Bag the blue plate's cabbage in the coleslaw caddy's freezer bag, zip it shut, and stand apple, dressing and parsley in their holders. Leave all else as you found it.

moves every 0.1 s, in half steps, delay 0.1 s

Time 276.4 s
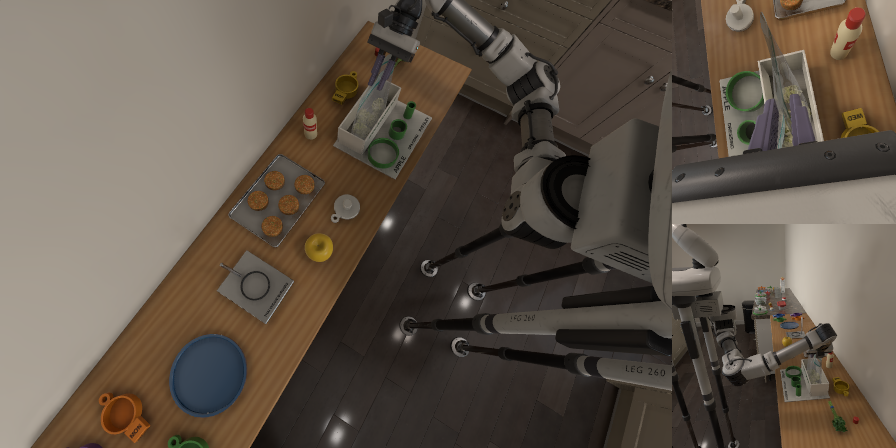C572 R533661393467578447415500553008e627648383

hold
hold
hold
R500500500500500500526
hold
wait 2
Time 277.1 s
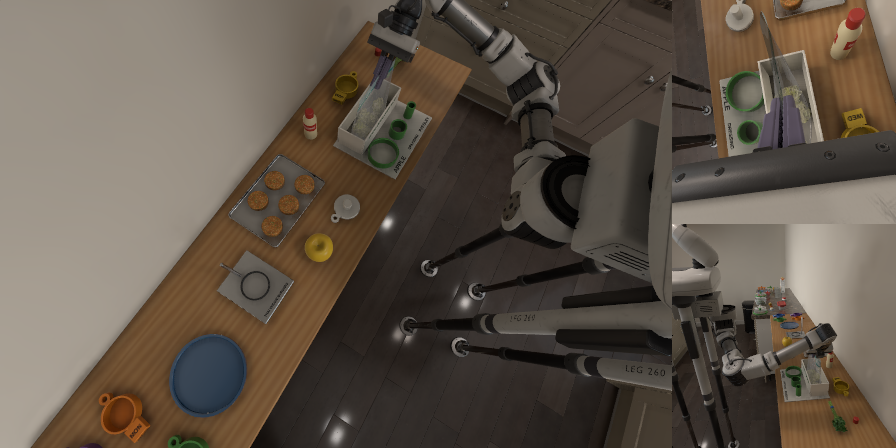C572 R533661393467578447415500553002e627648383

hold
hold
hold
hold
R506500511e504490501
R516500526e511474500
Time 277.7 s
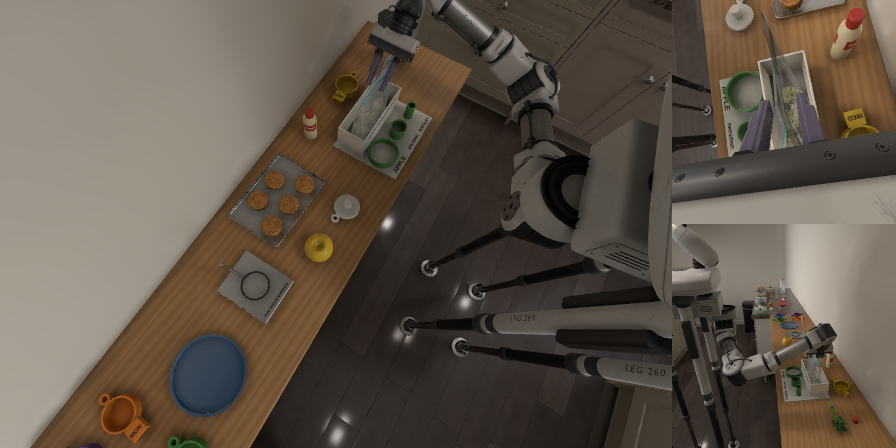C572 R533661393467578447415500553028e627648383

R520500531500500500472e515470499
R513500519
hold
hold
hold
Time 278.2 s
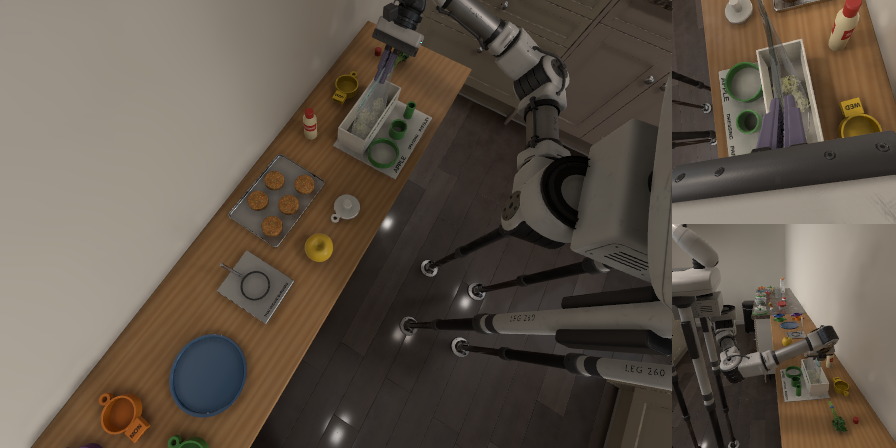C572 R536661398467578447415500553002e629643383

hold
R500500500500500500526
hold
hold
hold
hold
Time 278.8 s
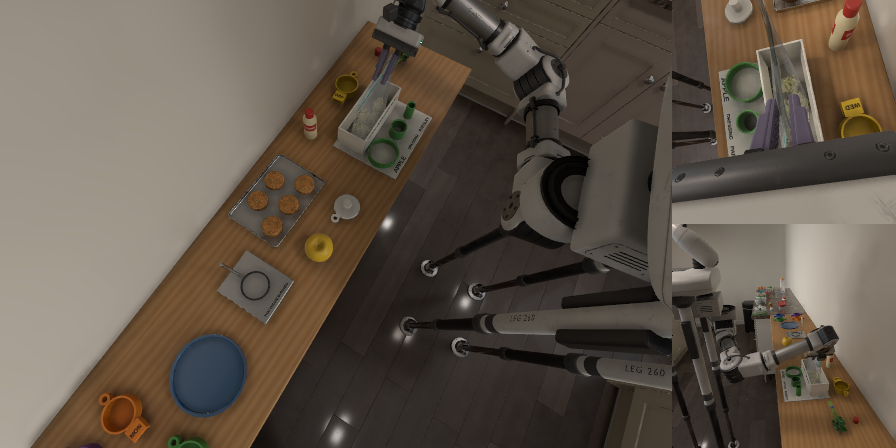C572 R536661398467578447415500553020e629644383

hold
R506500511
R516500526
R520500531500500500472
R511500519
